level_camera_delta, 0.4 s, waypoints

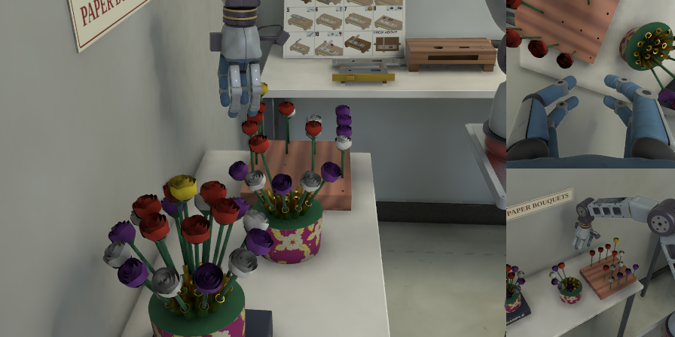R -46 390 1000, -7 100 -1, 27 1 -96, 40, tips 18 -28 146, 18 28 147, -18 28 146, -18 -28 146. Camera 575, -2 47 88, 100 5 0

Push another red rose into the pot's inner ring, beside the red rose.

R501551554498500507501t500500500i500500500m500499500r500500500
